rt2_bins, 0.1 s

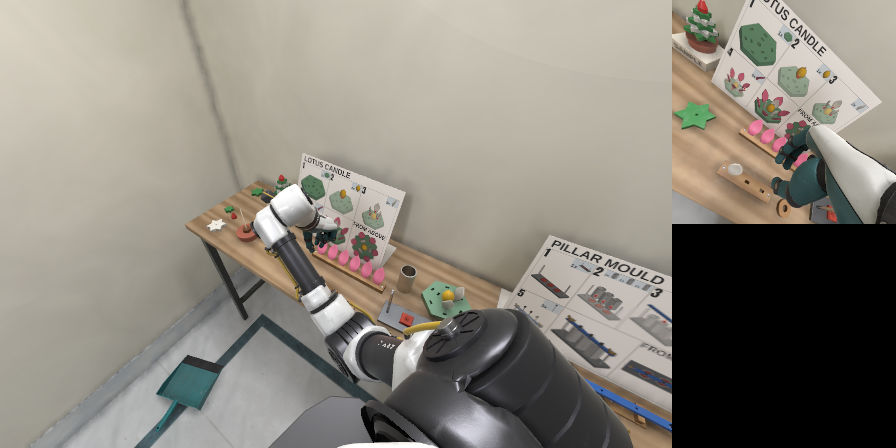R 467 -344 188, -3 13 -99, 24 -96 -13, 17, tips 15 31 124, 24 63 125, 7 63 125, -10 40 66, -22 39 60. Base. Head -42 42. Camera 56 -58 728, 55 -49 -68, -66 -75 0

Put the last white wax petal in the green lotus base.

0 128 128 128 128 128 128 210 128 128 128 128 128 128 128 128 128 128 128 128 128 128 128 137 131 128 128 128
